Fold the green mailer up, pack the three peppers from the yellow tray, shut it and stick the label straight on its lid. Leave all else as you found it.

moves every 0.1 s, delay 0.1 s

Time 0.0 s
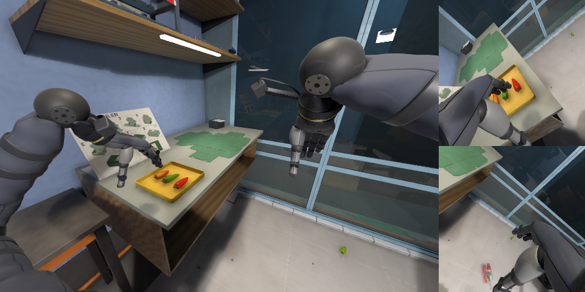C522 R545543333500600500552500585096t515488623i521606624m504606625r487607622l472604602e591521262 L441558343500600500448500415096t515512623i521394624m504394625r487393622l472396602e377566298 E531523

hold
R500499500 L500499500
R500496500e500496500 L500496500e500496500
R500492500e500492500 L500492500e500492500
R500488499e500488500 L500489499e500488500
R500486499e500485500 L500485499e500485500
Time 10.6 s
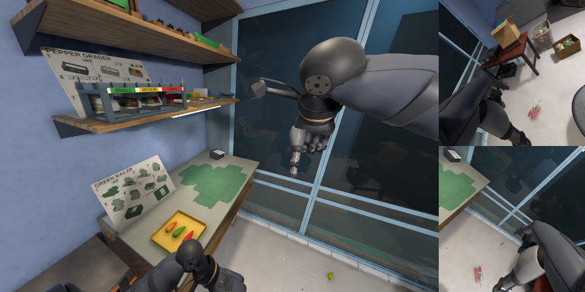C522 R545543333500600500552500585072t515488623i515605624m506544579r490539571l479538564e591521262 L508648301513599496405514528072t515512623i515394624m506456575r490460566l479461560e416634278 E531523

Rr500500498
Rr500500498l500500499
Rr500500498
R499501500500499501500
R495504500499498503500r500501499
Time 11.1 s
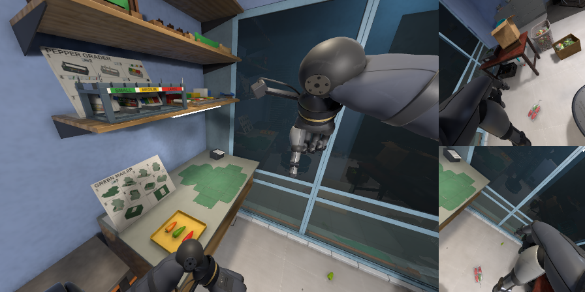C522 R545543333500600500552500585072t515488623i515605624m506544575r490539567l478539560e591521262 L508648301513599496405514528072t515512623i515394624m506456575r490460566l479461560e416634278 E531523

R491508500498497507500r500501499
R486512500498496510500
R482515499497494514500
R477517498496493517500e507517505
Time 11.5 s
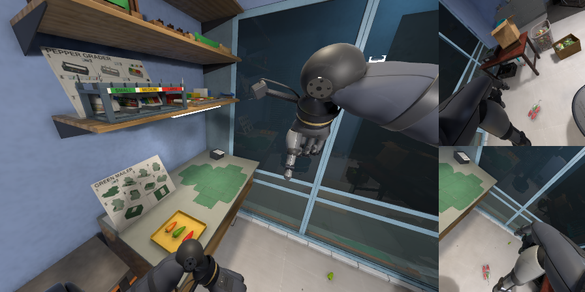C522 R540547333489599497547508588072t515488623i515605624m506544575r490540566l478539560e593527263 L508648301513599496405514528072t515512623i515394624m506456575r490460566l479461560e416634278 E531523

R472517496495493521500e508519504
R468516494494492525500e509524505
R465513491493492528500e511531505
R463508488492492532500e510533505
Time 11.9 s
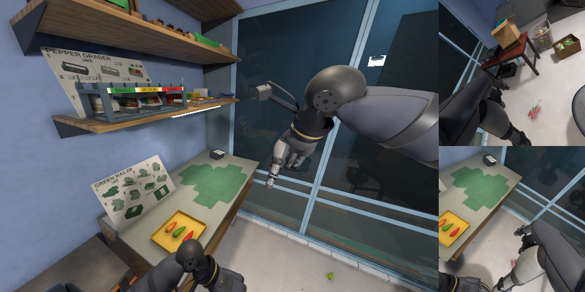C522 R526554330458590486531528591072t515488623i515605624m506544575r490540566l478539560e596537266 L508648301513599496405514528072t515512623i515394624m506456575r490460566l479461560e416634278 E531523

R463502485490493536500e510537504
R464494483489495539500e511543502
R467485482487496542500e509546501
R472476482484497546500e507549500
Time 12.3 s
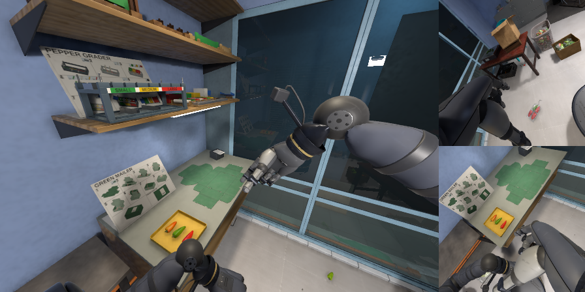C522 R509552323420553470501550586072t515488623i515605624m506544575r490540566l478539560e600554267 L508649301513599496405514528072t515512623i515394624m506456575r490460566l479461560e416634278 E531523

R479467483479498549500e505550497
R489459486474499551500e500554496
R500454491469500554500e497556494
R512453497464499555500e493556492
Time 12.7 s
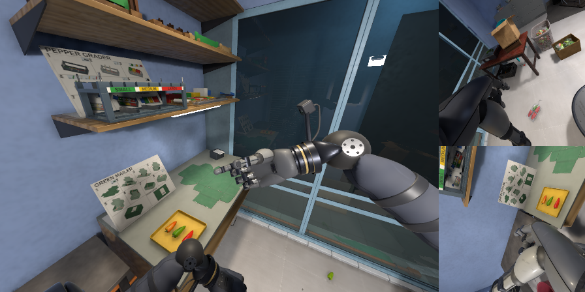C522 R501534316410476464457561567072t515488623i515605624m506544575r490540566l478539560e601576265 L508648301513599496405514528072t515512623i515394624m506456575r490460566l479461560e416634278 E531523

R525460506458497554500e489556490
R535471517454494553500e484554489
R542487526450492552500e481553486
R546506533448489550500e479552483
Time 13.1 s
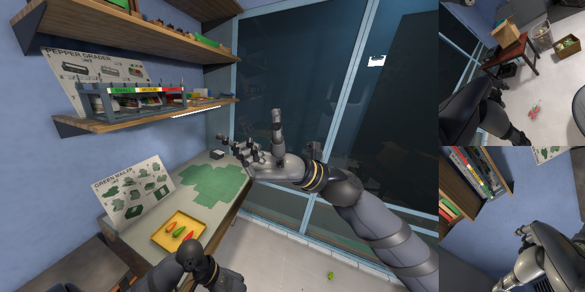C522 R515516322460408501413539530072t515488623i515605624m506544575r490540566l478539560e595598260 L508648301513599496405514528072t515512623i515394624m506456575r490460566l479461560e416634278 E531523

R546526536447487549500e477550480
R543547537446487547500
R537565533446487544500
R533579524448488541500e478542466
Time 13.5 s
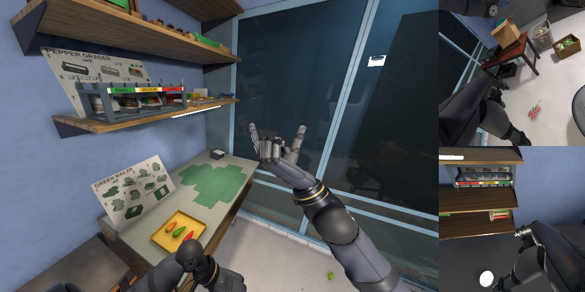C522 R536531340516430570402481503072t515488623i515605624m506544575r490540566l478539560e586617250 L508648301513599496405514528072t515512623i515394624m506456575r490460566l479461560e416634278 E531523

R530589512451491536500e481538461
R528594500453493531500e485534457
R526596487456496526500e488528454
R524595474458498520500e492523451
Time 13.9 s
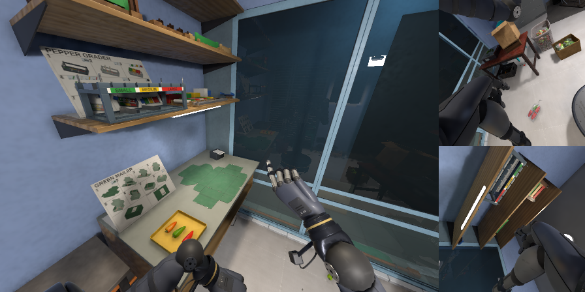C522 R549572345523505597422442521072t515488623i515605624m506544575r490540566l478539560e580632232 L508648301513599496405514528072t515512623i515394624m506456575r490460566l479461560e416634278 E531523

R522590463460498516500e494518450
R519583455463498513500e496513451
R514575448465498511500e497508452
R510566444467498509500e497504455
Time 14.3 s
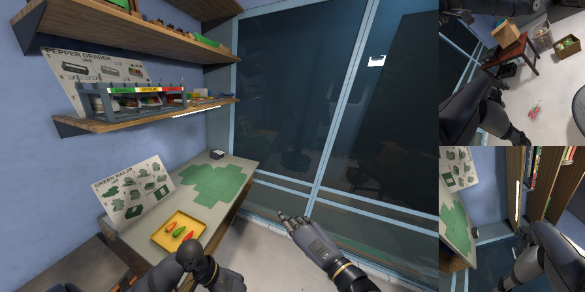C522 R556608330513555582433444549072t515488623i515605624m506544575r490540566l478539560e579637215 L508648301513599496405514528072t515512623i515394624m506456575r490460566l479461560e416634278 E531523

R506556442470497507500e498501458
R503547442473496506500e499499462
R501538444475496506500e499497466
R499530448477496505500e500496471
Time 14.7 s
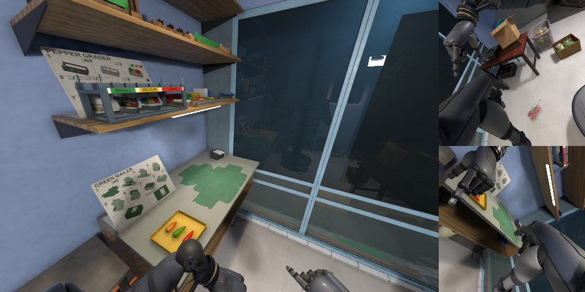C522 R559636301500588547436464568072t515488623i515605624m506544575r490540566l478539560e577638192 L508648301513599496405514528072t515512623i515394624m506456575r490460566l479461560e416634278 E531523

R498523452480496503500e500495475
R499518458483496503500e501495478
R499513465487496502500e501495483
R499509473489497502500e501496487
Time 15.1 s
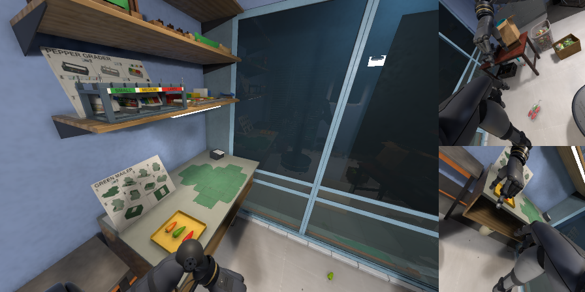C522 R557646280492598521434480572072t515488623i515605624m506544575r490540566l478539560e577636182 L508648301513599496405514528072t515512623i515394624m506456575r490460566l479461560e416634278 E531523

R499506480492498501500e500497491
R499504487495499501500e501498494
R499502494e501499498
R500500498499500500500e501500501
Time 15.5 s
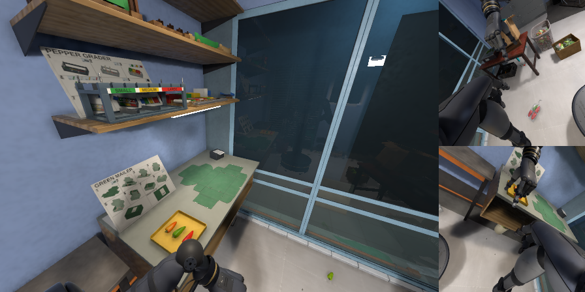C522 R557648271490599511432486572072t515488623i515605624m506544575r490540566l478539560e577634179 L508648301513599496405514528072t515512623i515394624m506456575r490460566l479461560e416634278 E531523

Re500500502
hold
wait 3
E499501
E486512
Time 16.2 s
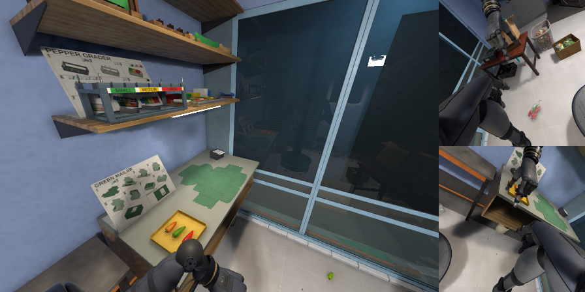C522 R557648271490599510432486572072t515488623i515605624m506544575r490540566l478539560e577634179 L508648301513599496405514528072t515512623i515394624m506456575r490460566l479461560e416634278 E531523

E459536
E427564
E403585
E398589
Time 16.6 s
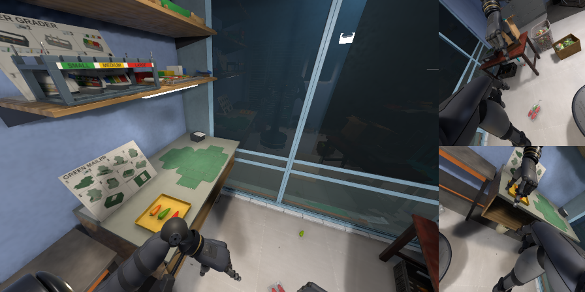C535 R545644286488599507417486553072t515488623i515605624m506544575r490540566l478539560e587630201 L490644303514599500401514504072t515512623i515394624m506456575r490460566l479461560e406630258 E517535

E415574
R500500500 E446547
hold
hold
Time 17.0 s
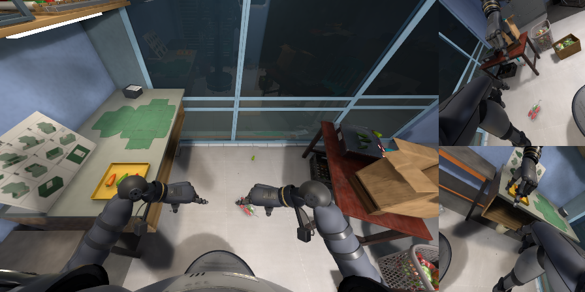C549 R527639300487599504405486527072t515488623i515605624m506544575r490540566l478539560e591625231 L469639301513599504404514476072t515512623i515394624m506456575r490460566l479461560e402625234 E501550

hold
hold
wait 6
B504500505
B514500515
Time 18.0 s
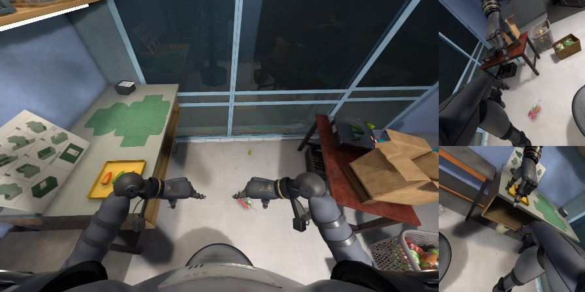C550 R526639300486599504404486526072t515488623i515605624m506544575r490540566l478539560e591625233 L468639300513599504404514475072t515512623i515394624m506456575r490460566l479461560e402625233 E500550

B527501530
B539502544
L498502505 B548502554
R498501504 B556503561
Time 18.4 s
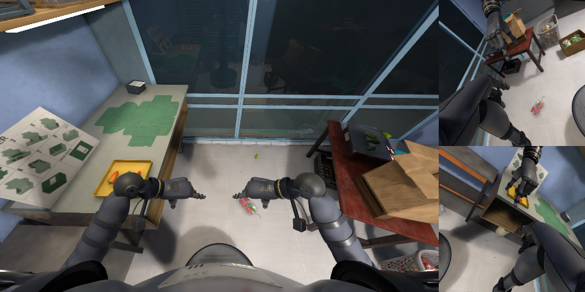C550 R526639300486599504405486526072t515488623i515605624m506544575r490540566l478539560e591625237 L468639301513599504404514475072t515512623i515394624m506456575r490460566l479461560e401625234 E500550

B562504569
R499500500500499500500 B565504573
B565504571
B562504569
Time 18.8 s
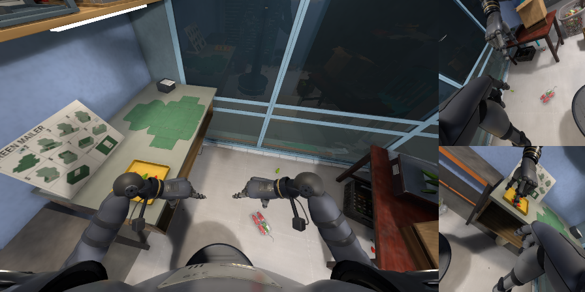C550 R526639300486599504404486525072t515488623i515605624m506544575r490540566l478539560e591625238 L468639300513599504404514475072t515512623i515394624m506456575r490460566l479461560e401625233 E500550

B557504564
B549503554
B540502542
B528501530
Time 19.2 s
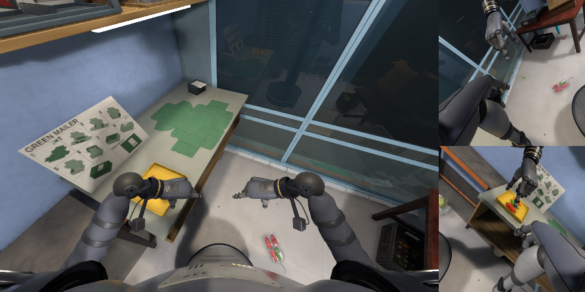C550 R526639300486599503404486525072t515488623i515605624m506544575r490540566l478539560e591625232 L468639300513599503404514475072t515512623i515394624m506456575r490460566l479461560e402625232 E500550

L501499497 B516501517
L502499497
B505501497
R501499497 B510501492
